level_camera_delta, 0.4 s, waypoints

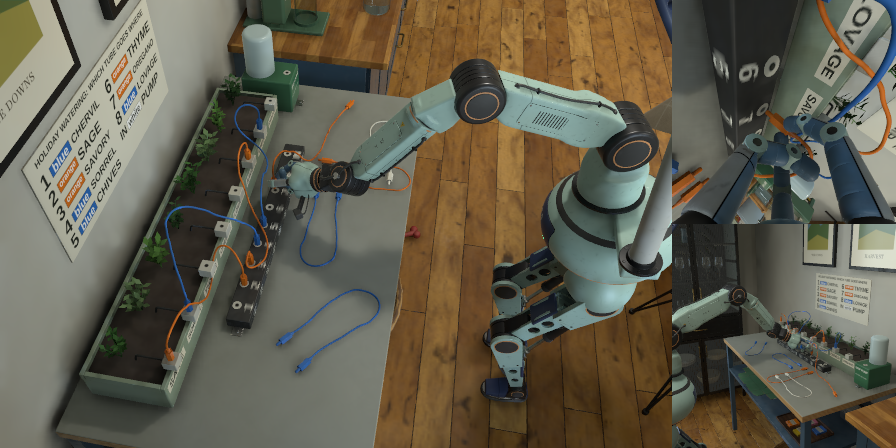R -146 1180 1113, -73 51 46, -42 -86 29, 16, tips 0 26 102, 10 2 144, -12 3 144. Base. Camera 2072, 0 77 64, 100 -1 0

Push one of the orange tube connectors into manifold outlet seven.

R501508499500500499485t500500500i488498494m512498493 B500500500
